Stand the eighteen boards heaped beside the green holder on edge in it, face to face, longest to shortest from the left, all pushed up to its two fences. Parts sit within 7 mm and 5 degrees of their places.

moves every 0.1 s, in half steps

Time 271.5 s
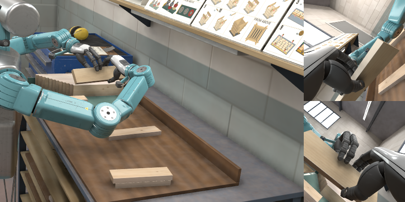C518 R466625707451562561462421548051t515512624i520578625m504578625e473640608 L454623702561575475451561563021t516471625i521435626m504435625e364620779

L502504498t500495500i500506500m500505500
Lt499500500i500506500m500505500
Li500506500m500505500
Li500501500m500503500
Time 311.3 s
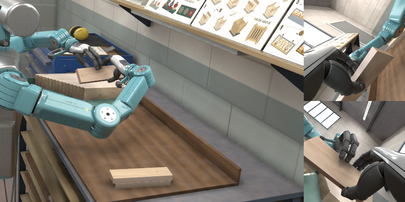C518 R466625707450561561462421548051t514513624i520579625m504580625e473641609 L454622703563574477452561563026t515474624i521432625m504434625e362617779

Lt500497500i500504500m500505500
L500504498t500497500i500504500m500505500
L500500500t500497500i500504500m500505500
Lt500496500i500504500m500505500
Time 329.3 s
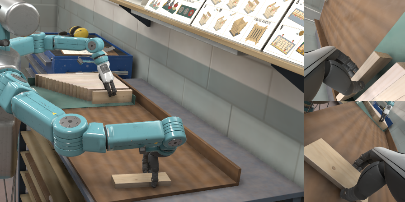C518 R514671577500600500471500596055t515509625i521580626m504580626e456628544 L466661756520590539450475583022t515474624i520437626m503437626e378615774

Rt502529495i500484497m500491498 L506494490533486517500t500516500i500482500m500483500
Rt503541490i499477495m500487497 L504494492533486515500t500516500i500484500m501483500
R500496500i499476495m500487497 L504498494533486515500t500509500
R500490502t503541489i499474494m500484497 L504502494533486517500t500503500
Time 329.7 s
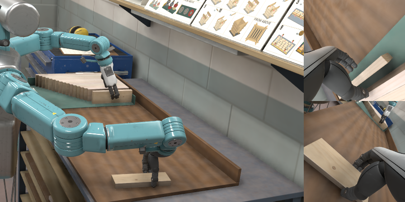C518 R514671577500600500471500596052t515512624i521579625m504579625e456628544 L467660755505579561447450569061t515492624i520417625m504416626e388610769

R496466512502498502500t503540489 L504508498533486517500i501498500
R489444528504498502500i500473493m501484496 L502512500531486515500e545482466
R480440553510496504500 L498512502524490513500
R471450575514494509500 L496508504516494509500
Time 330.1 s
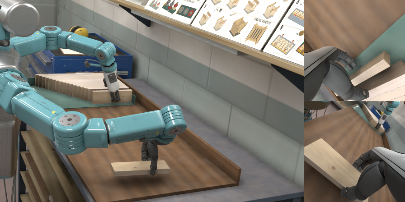C518 R512662583498600504469496595051t515512625i521578625m504579625e457626544 L466661756490564576448431550062t515492624i521415625m504415626e397606762

R469460589516492511500 L494508506508498504500
R466468595518492509500 L494508510504498502500
R464472597520492509500 L493504518
R462474595518492511500e509506514 L495502524
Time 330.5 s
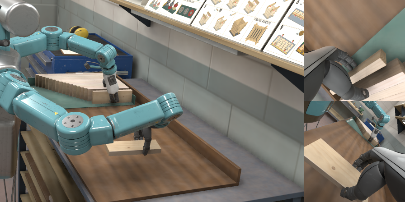C518 R505654603491598516465482592051t515512625i521578625m505579625e459628547 L465662758487560579449428546062t515492624i521415625m504415626e398607762

R464474595518492511500e515506521 L495502528
R467474591518494511500e515510523 L495502526
R471478575516494509500e515510523 L495500522
R480484553512496506500 L497500518
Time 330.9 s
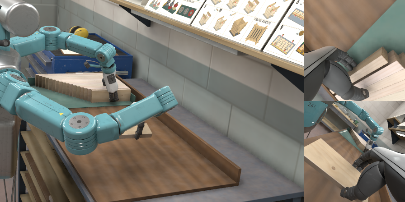C518 R497649622483595526462469587051t515512625i521578625m505579625e462630551 L464662764487560579449428547062t515492624i521415625m504414626e395607764

R489492530 L498500510
hold
L500500502
R500498500
Li499500500m499501500
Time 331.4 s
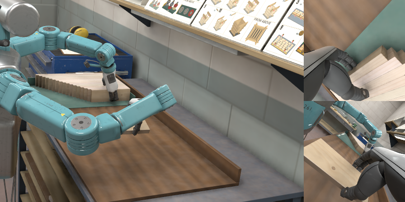C518 R496648626482594529462466586051t515512625i521578625m505579625e463630552 L464662765487560579449428547063t515492624i521414625m505414626e395607765

L500490492498500500500t500494500m499500500
L499472474494502496500t500489500
L495458460486502489500t500495500i500503500m500502500
L488454458479502485500t501494500i500507500m500505500
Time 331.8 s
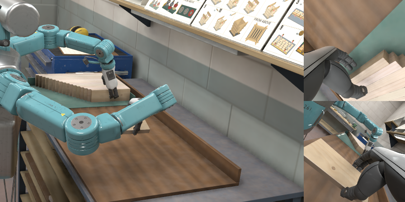C518 R496648626482594529462466586051t515512625i521578625m505579625e463630552 L464657760490565576447432551055t515484624i521415625m504414626e393606765

R500500500 L483454461473502481500t500498500i501504500
L481456461471502479500t500497500i500505500m500505500
R498498508502498500500 L481456459471502477500t500498500i500505500m500505500
R493494520504498502500 L481456459469502477500i500505500m500505500
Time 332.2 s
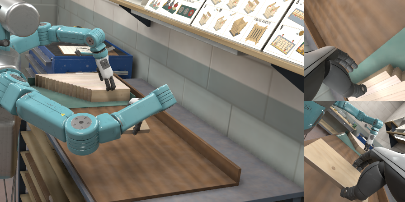C518 R496648626482594529461466586051t515512625i521578625m505579625e463630553 L460648750503579561439453564046t515482624i521422625m504420626e384605771

R484488541508496504500 L481456459469502479500t500501500i500501500m500502500e453498520
R474480567512494506500 L481458459469502479500t500494499i500504499m500503499e453498518
R467476587516494509500 L482458457469502479500t500499500i500502500m500503500
R464474597518494509500 L482460457469504479500t500496500i500504500m500502500
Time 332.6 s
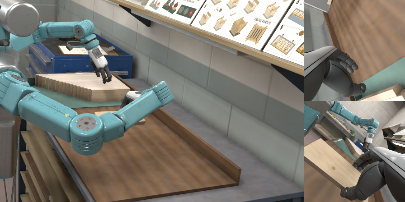C518 R491644640477590536460457581051t515512625i521578625m505579625e466633558 L457639741517589541434479572038t515479624i521426625m504424625e374605775

R464472599518492511500t504541489i499474494 L484460457469504479500t500502500i500500501
R464472599518492511500e524514559 L484460455469502477500t500502500i500499500
R464472599520492509500e520512559 L484462455469502477500
R462474599520492509500e518514565 L484462455469504479500
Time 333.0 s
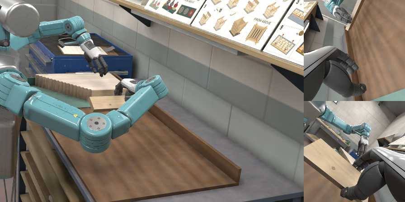C518 R483638661468583545459445572051t515512625i521578625m505579625e471636571 L454631730533592520435507575040t515480624i521426625m504425625e366607777

R462472599520492511500e515514571 L486462455469504479500
R464472599518492511500 L488462454469502477500
R464474599518494509500 L488462454469502477500
R464474599520494509500 L486462453469504477500
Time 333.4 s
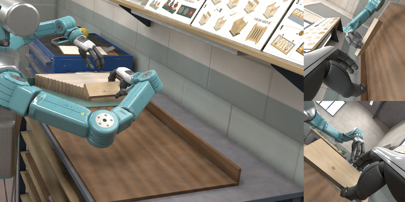C518 R475632683459574554459433562051t515512625i521578625m505579625e474639587 L452622720548587499440534572040t515481624i521425625m504425625e360610779

R464474597520492511500 L486464453469504479500
R464474595518492509500e495504584 L488466454471504479500
R471478579514496507500e494498568 L491472460475502483500
R480486553510498506500e494500548 L493480472482502487500
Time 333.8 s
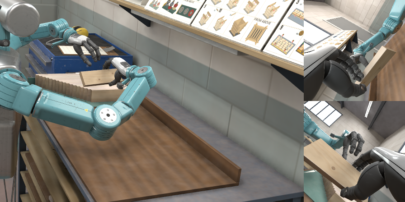C518 R467626703452564560460423551051t515512625i521578625m505579625e473640605 L449615710560577480448557563040t515481624i521425625m504425625e356612779

R489492530506498504500 L497488484490502494500
L500496494496500498500
hold
hold
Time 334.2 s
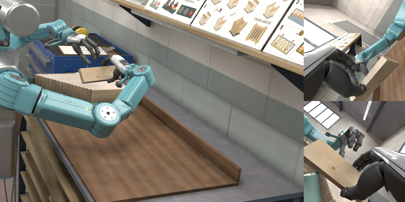C518 R466625707450562561461421548051t515512625i521578625m505579625e473640609 L449613707563574477450561561040t515481624i521425625m504425625e356613779

R500500500
L500502500t500498500i500502500m500503500
L504508494t500495500i500505500m500505500
L508518488m500505500
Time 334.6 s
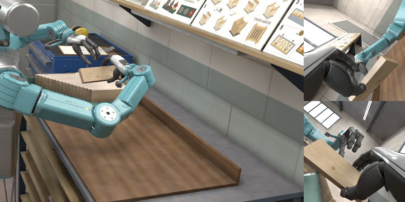C518 R466625707450562561461421548051t515512625i521578625m505579625e473640609 L450614706563574477450561561034t515478624i521429625m504429625e356613779

L517534479t500496500i500505500m500505500e522504499
L521544473t500497500i500505500m500505500
L517536475t500497500i500505500m500505500
L511524482t500497500i500505500m500505500
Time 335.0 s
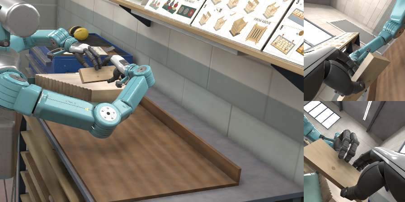C518 R466625707450562561461421548051t515512625i521578625m505579625e473640609 L453622701563574477450561561024t515474624i521435625m504435625e362615779

L506512492t500496500i500505500m500505500
Lt500496500i500505500m500505500
Lt500496500i500505500m500505500
Lt500496500i500505500m500506500
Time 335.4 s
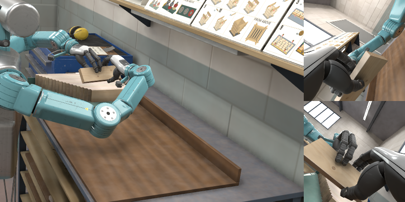C518 R466625707450562561461421548051t515512625i521578625m505579625e473640609 L454623701563574477450561561015t516471624i521440626m504440626e363616779

Lt500501500i500505500m500506500
Lt500497499i500502499m500501499
R500500500 Lt500490497i500505498m500502498
Lt501482495i500507497m501503497
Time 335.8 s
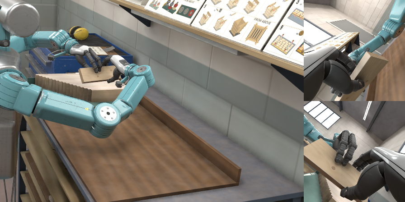C518 R466625707450562561461421548051t515512625i521578625m505578625e473640609 L454623701563574477450561561013t515470624i521442625m504442625e363616779

Lt501481494i499509496m501505497
Rt502522497i499487498m500492498 L500500500498500498500i499510496m501506497
Rt499500500i500499500m500499500 Lt501483495
R502500498t500499500i500501500m500501500 L500500500500500500500
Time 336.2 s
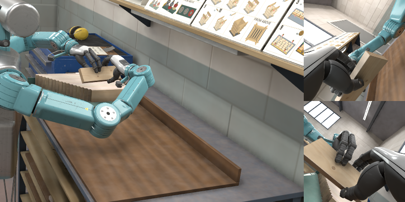C518 R466625707450562561462421548054t515510625i521579626m505579625e473640609 L454623701563574476450562561012t515469624i521442625m505442625e363616779

R502498498t500499500i500502500m500502500
R508490490t500499500i500502500m500502500
R521478477500502498500t500498500i500502500m500503500
R526472459494504498500t500493499i500508500m500508500 L500500502
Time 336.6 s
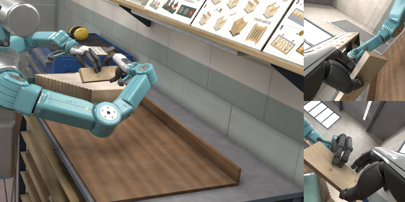C518 R469622703451562561461422549059t516508625i521582626m504582625e474639607 L454623701563574476450562561012t515469624i521442625m505442625e363616779

R524474443486508495500i500509500m500509500 L500502506502500500500
R514482434480512491500t500496500i500506500m500506500 L505514520508502504500
R503494430476516489500t499500500e509466414 L512530542516506511500
R497502430472518489500t500501500 L518544565521510515500
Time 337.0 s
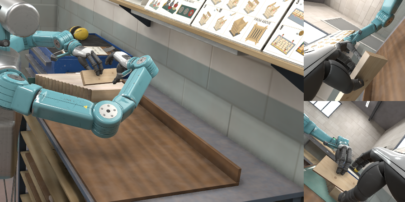C518 R471620689462574555462433564071t515503624i521589626m504589625e476633593 L456628708559579481449554567012t515469624i521442625m505442625e362615779

R497504430470518489500 L521552579525512517500
R497506430470518489500t500501500 L523560587529512517500
R497506430470518489500 L525562589531514519500
R495504430470518489500 L525562589531514519500
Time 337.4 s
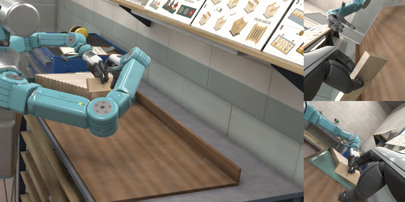C518 R471621673475587542468452582070t515504624i521589626m504589625e475625577 L460641727546589493450532581012t515469624i521442625m505442625e363617779

R495504430470518489500 L525562587531514519500
R495504430470518489500e480460439 L523562587531512517500
R497506430470518489500 L523558585529510517500
R497504430470518487500 L519550571525508515500
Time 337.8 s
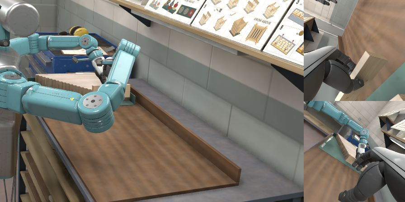C518 R470623658488596524477473594070t515504624i521589626m504589625e471617564 L465654745534594509455508589012t515469624i521442625m505442625e370618777

R497506430470518487500 L514536549520506511500t502484495
R497506432472518489500 L507520528512504506500
R494506436472516491500
R496504448476514491500
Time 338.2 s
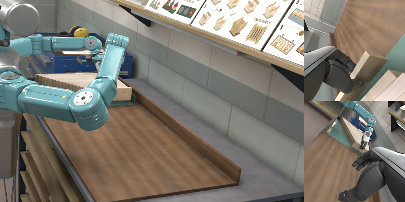C518 R470624643497600506488494599070t515504624i521589626m504589625e466613556 L466658751531594514458500591012t516469624i521442625m505442625e374619776

R497502464484510493500
R501502480490504496500
hold
R500500500
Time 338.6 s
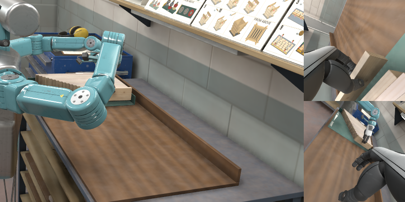C518 R470625639501600500491500600070t515504624i521589626m504589625e465611554 L466658751531594514457500590012t516469624i521442625m505442625e374619776

hold
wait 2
L502506502e500494500
L504514504502502498500
L504520506504502498500
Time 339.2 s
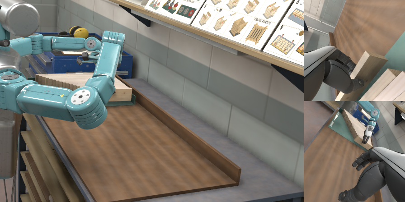C518 R470625639500600500491500600070t515504624i521589626m504589625e465611554 L466659751531594515458500591012t516469624i521442625m505442625e374618776

L506524506
L508518506502500500500
L510512506
L510506504
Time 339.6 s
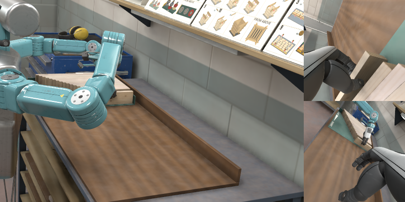C518 R470625639500600500491500600070t515504624i521589626m504589625e465611554 L468663752531594516458498591012t516469624i521442625m505442625e375620776

L508502504
hold
hold
L502500504t501487497i500508498m500504499
L502498504502500500500t500496499i500503499m500501499
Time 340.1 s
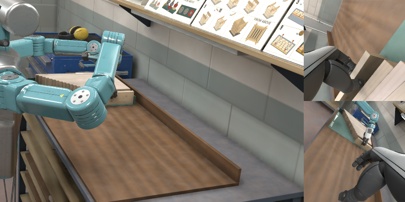C518 R470625639500600500491500600070t515504624i521589626m504589625e465611554 L469663753531594516458498591012t516469624i521442625m505442625e376620775

L502496502510496502500t500501500i500499500m500499500
L504494498520492507500t500501500
L506494494528488511500t500502500i500498500m500498500
L506492492531486515500t500502500i500498500m500498500
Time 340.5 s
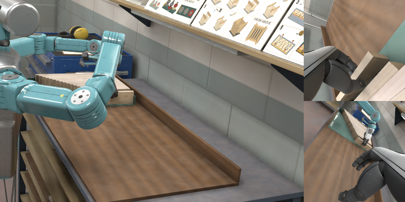C518 R470625639500600500491500600070t515504624i521589626m504589625e465611554 L469662753526592529454485588016t516471625i521440625m505440625e379617774

L504492490533486515500t499505500i500493500m500493500
L504492490531486515500t499510500i500488500m500488500
L506494492531486515500t499514500i500483500m500483500e543464474
L506494492531486515500t499517500i500482500m500482500
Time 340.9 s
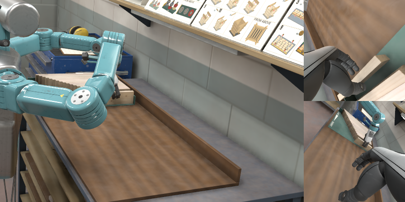C518 R470625639500600500491500600070t515504624i521589626m504589625e465611554 L470660752511585552449460576037t515480625i521428625m505428625e387610770

L504496492533486515500t500512500i500487500m500487500
L504500494531486515500t500506500
L502508498531486515500
L500512502531486515500
